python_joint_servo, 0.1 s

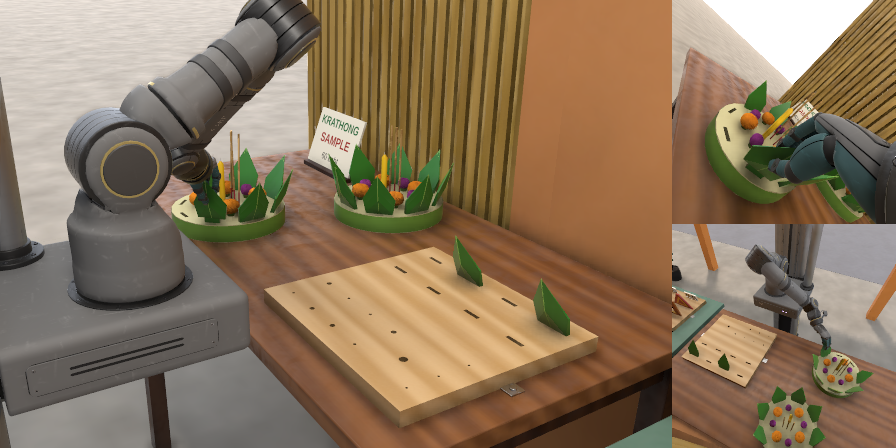R joints 0 56 61 131 24 -54 -53, 307 390 71, 20 31 -93, 66 66 37, 4, tips 13 31 104, 18 47 105, 4 48 105. Torso joints 559. Base. Camera -132 -814 507, 48 80 -36, 86 -51 0
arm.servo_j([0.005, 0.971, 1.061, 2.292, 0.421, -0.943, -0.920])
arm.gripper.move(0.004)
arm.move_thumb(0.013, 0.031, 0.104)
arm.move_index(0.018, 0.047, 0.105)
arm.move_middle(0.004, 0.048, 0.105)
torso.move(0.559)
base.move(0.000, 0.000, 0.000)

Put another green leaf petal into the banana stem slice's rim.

arm.servo_j([-0.035, 0.989, 1.033, 2.282, 0.415, -0.979, -0.927])
arm.gripper.move(0.000)
arm.move_thumb(0.014, 0.038, 0.102)
arm.move_index(0.017, 0.041, 0.103)
arm.move_middle(0.004, 0.045, 0.103)
